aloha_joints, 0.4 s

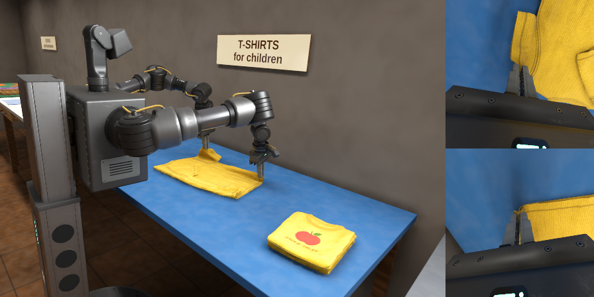R joints 101 15 -115 72 -63 9 44, 667 -162 42, 19 6 -98, -94 -26 -20, 5. L joints 106 19 -115 80 -71 12 77, 624 202 79, 11 3 -99, -96 -27 -11, 4. Torso joints 637. Base. Camera -254 -1024 544, 60 74 -30, 79 -62 5
[1.858, 0.324, -2.013, 1.398, -1.247, 0.216, 1.341, 0.04, 1.759, 0.259, -2.011, 1.248, -1.095, 0.162, 0.761, 0.05, 0.637, 0.000, 0.000, 0.000]

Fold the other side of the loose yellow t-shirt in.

[1.950, 0.373, -2.010, 1.731, -1.231, 0.121, 1.604, 0.05, 1.779, 0.378, -1.973, 1.510, -1.042, -0.038, 0.873, 0.06, 0.638, 0.000, 0.000, 0.000]
